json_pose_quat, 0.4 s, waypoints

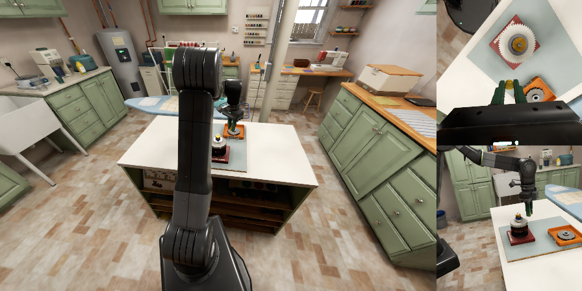R 518 -335 193, 0 0 -100, 92 40 0, 18. Camera -90 -31 669, 70 -26 -67, -35 -94 0
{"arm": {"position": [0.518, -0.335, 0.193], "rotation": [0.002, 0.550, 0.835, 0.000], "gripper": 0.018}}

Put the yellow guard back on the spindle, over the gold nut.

{"arm": {"position": [0.513, -0.263, 0.221], "rotation": [0.001, 0.607, 0.795, 0.002], "gripper": 0.000}}
